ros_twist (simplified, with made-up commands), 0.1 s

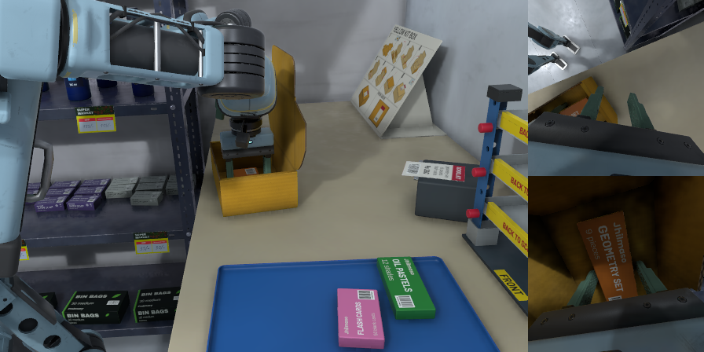R 483 84 16, 0 0 -100, -96 27 0, 69. L 509 261 137, -10 13 -99, 85 52 -2, 44. Base. Camera 106 -812 454, 39 83 -40, 90 -44 -5

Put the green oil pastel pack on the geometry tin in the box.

right_twist: {linear: {x: 0.002, y: 0.001, z: 0.016}, angular: {x: 0.00, y: 0.00, z: 0.00}}
right_gripper: {position: 0.069}
left_twist: {linear: {x: 0.000, y: 0.000, z: 0.000}, angular: {x: 0.00, y: 0.00, z: 0.00}}
left_gripper: {position: 0.044}
cmd_vel: {linear: {x: 0.000, y: 0.000}, angular: {z: 0.00}}
